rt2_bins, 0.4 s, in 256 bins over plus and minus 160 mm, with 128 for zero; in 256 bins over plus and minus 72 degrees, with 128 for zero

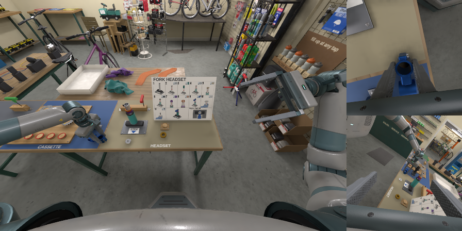R 432 -272 390, -9 96 -27, 89 19 40, 128. L 487 452 27, 0 0 -100, -99 12 0, 38. Base. Head 0 50. Camera 132 0 675, 64 0 -77, 0 -100 0

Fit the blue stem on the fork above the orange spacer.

0 128 128 128 128 128 128 0 136 116 177 128 127 153 200 128 128 128 128 128
